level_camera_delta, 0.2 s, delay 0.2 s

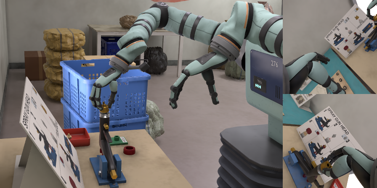R -96 354 1122, 1 100 0, -85 0 -52, 18, tips 13 26 104, 20 55 105, 5 56 105. L 126 239 813, 0 100 0, 96 0 27, 81, tips 13 10 103, 18 -89 104, 3 -90 105. Base. Camera 1350, 1 27 96, 100 -4 0

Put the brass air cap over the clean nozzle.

R500508500500500500485t501512496i499495498m500494498 L500500500500500500500 B500500500
